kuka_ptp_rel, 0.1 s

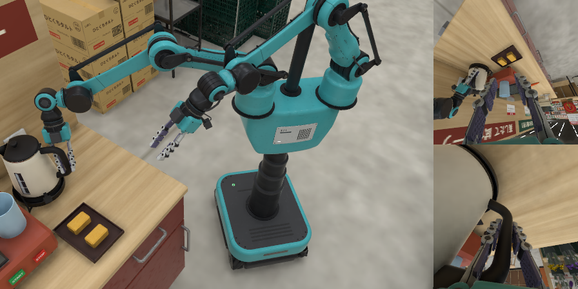R joints 89 73 116 23 92 -93, 147 -902 963, 38 5 -92, -8 100 2, 23. L joints -67 41 113 10 51 -6, 305 -573 1182, 11 -63 -77, 94 31 -11, 41. Torso joints 298. Camera 1025 -594 1987, -65 18 -74, 20 98 6

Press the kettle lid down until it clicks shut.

R: PTP_REL {A1 -0.02, A2 2.11, A3 -1.85, A4 0.08, A5 2.10, A6 0.52}
R: GRIP(0.0)
L: PTP_REL {A1 -0.01, A2 0.05, A3 -0.02, A4 -0.01, A5 0.01, A6 0.01}
